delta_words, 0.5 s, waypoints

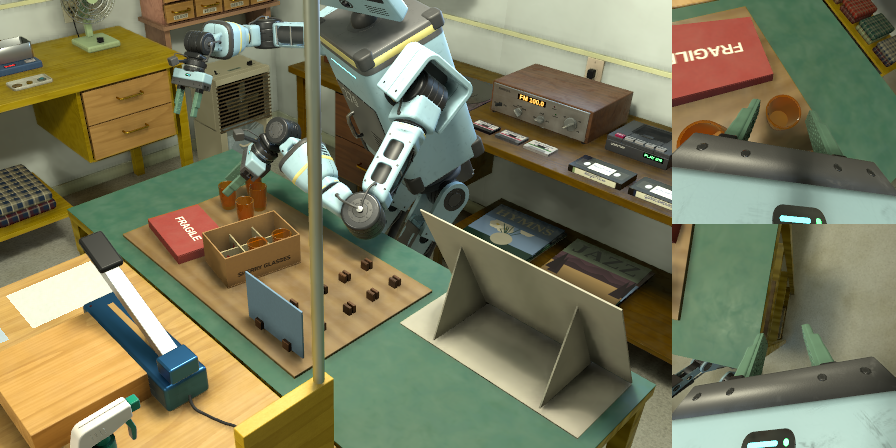R -454 835 1969, -22 87 -45, -90 0 44, 50. L -281 890 1616, -71 70 -2, -3 -1 100, 65. Base. Camera 966, 0 53 85, 100 0 0

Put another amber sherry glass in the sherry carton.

R right 0 tipaway 0 L left 1 down 2 tipaway 0 close 25 B500500500
